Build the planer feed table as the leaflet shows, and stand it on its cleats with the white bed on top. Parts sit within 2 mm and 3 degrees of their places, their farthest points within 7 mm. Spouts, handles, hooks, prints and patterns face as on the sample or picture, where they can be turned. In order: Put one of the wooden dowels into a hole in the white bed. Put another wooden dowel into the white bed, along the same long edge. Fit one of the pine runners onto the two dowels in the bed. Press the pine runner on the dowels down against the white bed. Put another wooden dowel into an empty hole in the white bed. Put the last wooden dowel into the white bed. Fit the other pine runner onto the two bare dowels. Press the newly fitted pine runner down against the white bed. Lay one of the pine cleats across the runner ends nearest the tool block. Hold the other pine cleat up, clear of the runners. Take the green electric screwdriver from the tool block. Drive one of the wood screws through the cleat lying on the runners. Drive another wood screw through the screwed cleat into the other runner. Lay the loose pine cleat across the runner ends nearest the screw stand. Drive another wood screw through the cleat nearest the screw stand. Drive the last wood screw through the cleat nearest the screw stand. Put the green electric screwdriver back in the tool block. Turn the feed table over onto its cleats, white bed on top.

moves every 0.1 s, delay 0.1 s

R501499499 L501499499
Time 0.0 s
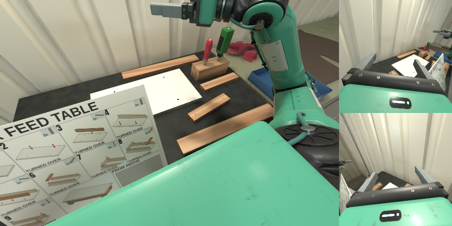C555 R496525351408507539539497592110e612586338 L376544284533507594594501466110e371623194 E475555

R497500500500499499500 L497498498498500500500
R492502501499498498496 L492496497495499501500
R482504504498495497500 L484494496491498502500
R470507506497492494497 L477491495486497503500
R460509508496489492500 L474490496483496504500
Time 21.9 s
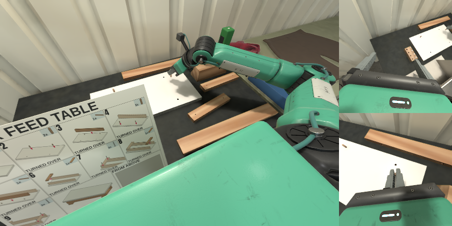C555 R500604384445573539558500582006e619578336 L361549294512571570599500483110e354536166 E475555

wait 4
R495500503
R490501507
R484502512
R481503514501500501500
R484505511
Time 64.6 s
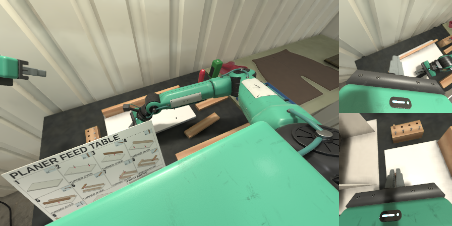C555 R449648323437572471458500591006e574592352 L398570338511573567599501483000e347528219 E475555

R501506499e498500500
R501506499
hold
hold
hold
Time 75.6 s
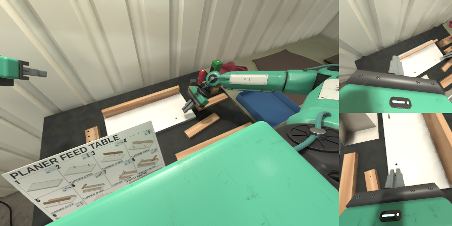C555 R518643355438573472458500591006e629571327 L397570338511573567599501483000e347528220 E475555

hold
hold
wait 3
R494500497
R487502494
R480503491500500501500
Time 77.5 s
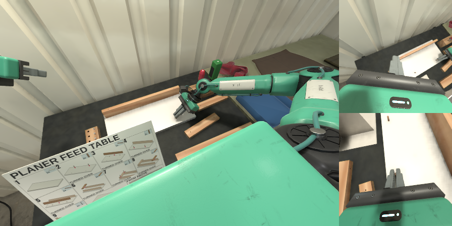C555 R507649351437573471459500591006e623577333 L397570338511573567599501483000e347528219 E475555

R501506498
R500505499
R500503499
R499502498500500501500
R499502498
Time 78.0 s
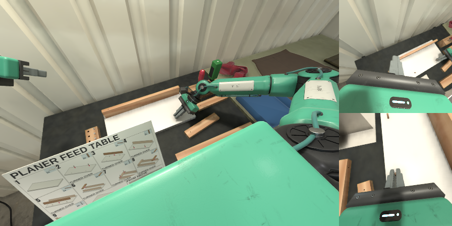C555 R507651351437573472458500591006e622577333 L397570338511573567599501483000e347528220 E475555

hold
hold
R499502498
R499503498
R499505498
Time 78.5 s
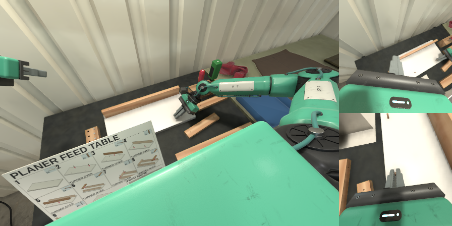C555 R507652351437572472459500591006e622578333 L397570338511573567599501483000e347528220 E475555

R499507498
R499509498
R499510498
R499510498
R499511498
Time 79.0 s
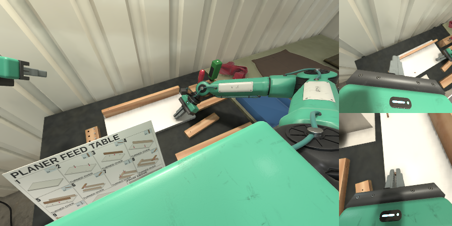C555 R507653351437572472459499591006e622579333 L397570338511573567599501483000e346529220 E475555

R500500500500500500500
R499499499
hold
hold
hold
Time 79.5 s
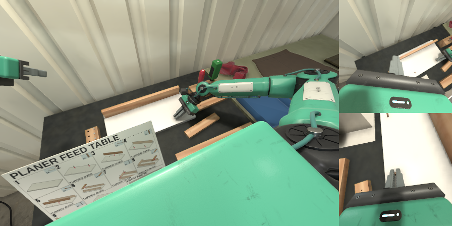C555 R507653351436572471458500591006e622579332 L397570338511573567599501483000e347528219 E475555

hold
R500498498500500499516
R500499498
hold
R500499499
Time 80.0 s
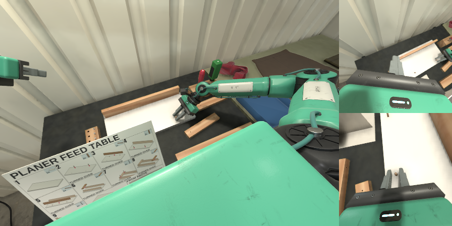C555 R507653350437572471459500591022e622579333 L397570338511573567599501483000e347528219 E475555

hold
R500494499
R501488499
R503480498501500499500
R507475495501500499511
R517479488
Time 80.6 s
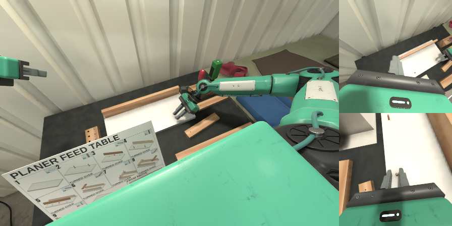C555 R508649350437573472459500591022e623576332 L397570338511573567599501483000e347528219 E475555

R529489482500500499512
R538496477
R544498474500501500512
R545499473
R545500472500500500512
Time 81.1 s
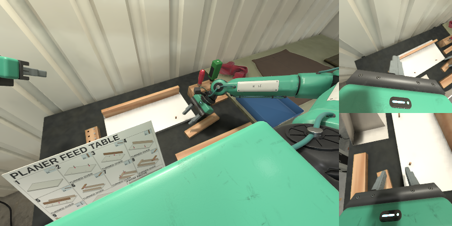C555 R524643341438574473459500591057e636566319 L397570338511573567599501483000e347528219 E475555

R545500472
R545499473499500500507
R546499473
R545500473
R539500475e510476469
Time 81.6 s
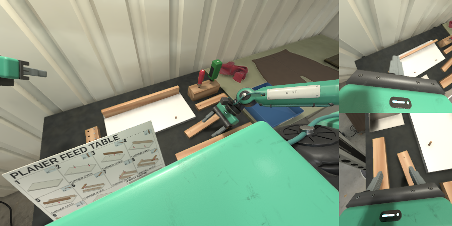C555 R549643327438573473460500592076e648550300 L397570338511573567599501483000e346528220 E475555

R532499479
R521499487
R512500492
R505500497
hold
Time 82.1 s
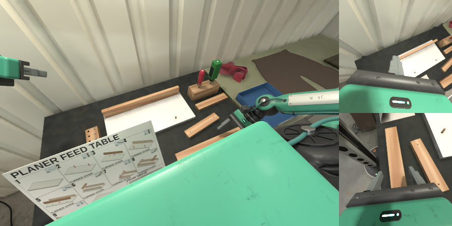C555 R564643318438573473460500592076e651540288 L397570339511573567599501483000e346529220 E475555

hold
hold
hold
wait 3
R500505499501500500497
R499512499501500500494
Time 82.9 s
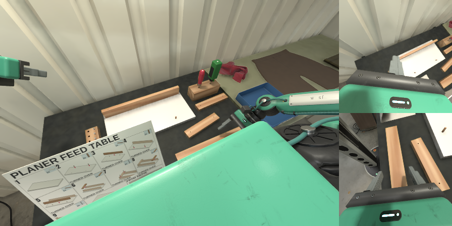C555 R564644318438573473460500592076e651540288 L397570338511573567599501483000e346529220 E475555

R499518499
R499522500
R499523499
R500521499
R500515499
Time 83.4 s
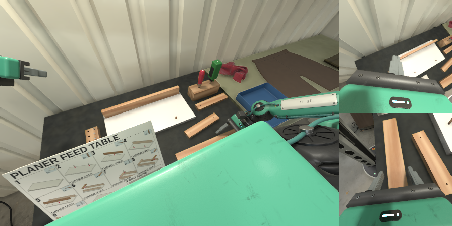C555 R564654318438573473460500592070e650546294 L397570338511573567599501483000e346529220 E475555

R500510499500500500500
hold
hold
hold
R500499499500500500460
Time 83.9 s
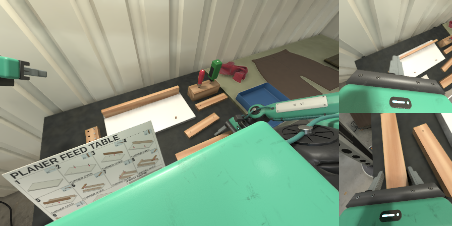C555 R563659318437573473460500592070e649548297 L397570338511573567599501483000e346529220 E475555

R500500499500500500460
R500500499500500500460
R500500499500500500490
R500500499500500500490
R500500499500500500490
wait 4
R500493499 L504498499499501498510
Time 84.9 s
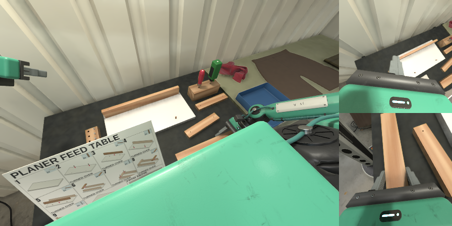C555 R564659318437573473460500592058e649548298 L397570338511573567599501483000e346529220 E475555

R499485500 L508496499497503495509
R496473502501500501500 L513493500494505491500
R492464506500501503500 L518491500493507488506
R481466516499503505500 L520491499492508487500
R470471526499505508500 L520490500492508487506
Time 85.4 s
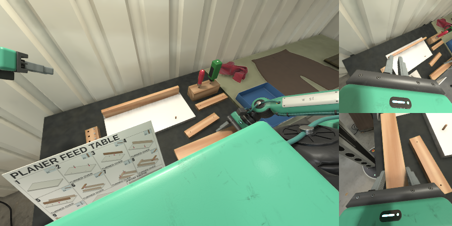C555 R561647321436572474461499592058e650544293 L404567339528576559596484475014e347529223 E475555

R462476530499505509500 L520490501492507487500
R460478532500505509500 L521490501492508487506
R458476529500504509500 L521489499492508486500
R458472525499503508500 L520489499492508486506
R458468520499501507500 L519488499492508487500
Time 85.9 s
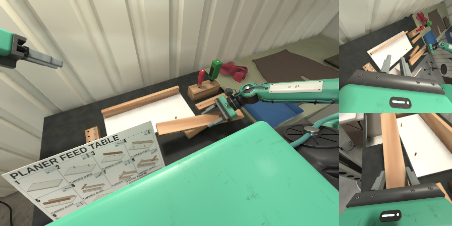C555 R540634336423560478469495595058e648551300 L415562340554573541584457467032e348531231 E475555

R458465516500500506500 L520488499492508487506e505504520
R459463512500500505500 L520488499492507486500
R460461509500499504500 L520488499492507486506
R460460505500498503500 L519488499492508487500
R461459502500497503500 L519487499492508487505
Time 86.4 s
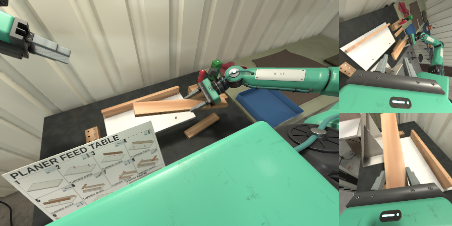C555 R518615344419553477469494595058e642558311 L426556340576561521564432464044e350535242 E475555

R463459499501496502500e482506527 L519487499492508487500
R464458497502496502500e479503528 L519487499492507487500
R464457495502496501500e477503529 L518487499492507486500
R464458492502495500500e474502531 L518487499492508486500
R464457491503495500500e471497532 L517487499493508487500
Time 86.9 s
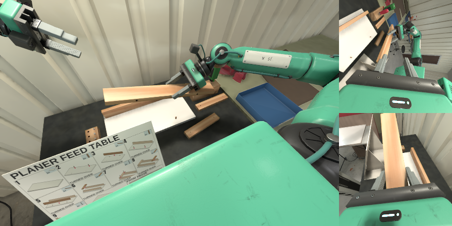C555 R498593343420553472462491592058e632562325 L437549341591541501540414468049e354540253 E475555

R465457491504495500500e470494531 L516488499493507488500
R466458489506494500500e466490531 L512491498495505491500
R466458487507494499500 L507494498497503495500
R465459486508494499500
R465459485509494498500
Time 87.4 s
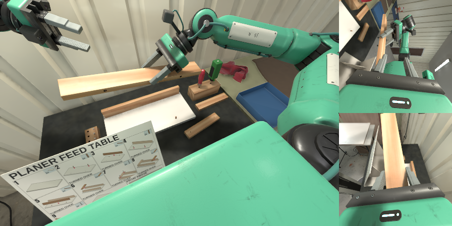C555 R480570337424558470452483586058e615556342 L443544341596526488522406474049e358545261 E475555

R465461485510494498500
R466462485512494498500
R470466486512495498500e460469515
R475472488510496499500
R484482492506497500500
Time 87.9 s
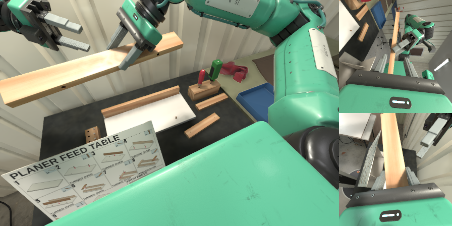C555 R462551330431568475443468576058e591542354 L443544341596526489522406474049e359545261 E475555

R492490495503498500500
hold
hold
L501499499
hold
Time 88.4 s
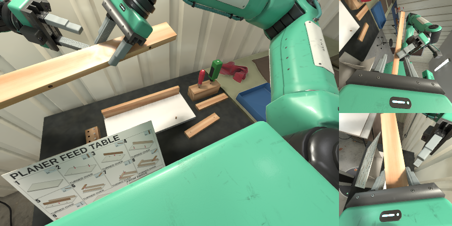C555 R459548329431569477441466573058e584537356 L443544341596526489522406474049e359545261 E475555

hold
R500498499
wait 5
R501499498 L500499498
hold
L500499498
L500499498
R501498499
hold
hold
hold
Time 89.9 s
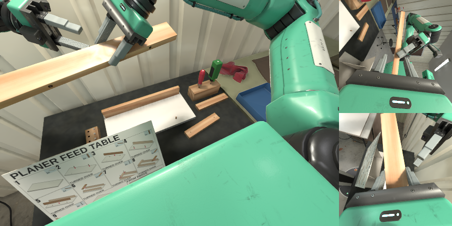C555 R459548329431569477441466573058e585537356 L443544341596526489522406474049e359545261 E475555

hold
L504501494500500500497
L508502488
L513503482500500500491
L516505478500500500487
L517506475e494502490
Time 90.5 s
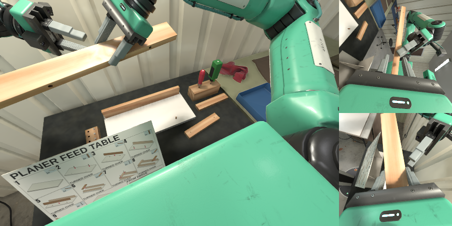C555 R459548329431569477441466573058e585537356 L447546335596526489522406474033e357546258 E475555

L516505477e495501491
L512503483e496501493
L507502490
L503500495500500499500
hold
